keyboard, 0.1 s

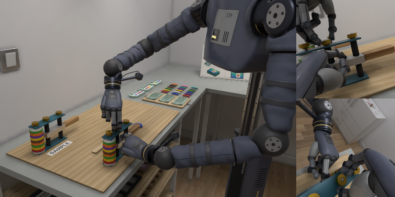R -101 428 850, 0 100 0, 10 0 -99, 28, tips 13 25 124, 25 68 125, 6 68 125, -10 41 60, -22 40 54. L -45 531 850, -23 73 65, 77 54 -33, 0, tips 33 -78 94, 29 -110 121, 6 -40 64, -10 -37 59, -22 -38 54. Camera 1423, 1 35 94, 100 -4 0

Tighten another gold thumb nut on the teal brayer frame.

R> ring 0 0 2 little 0 0 1
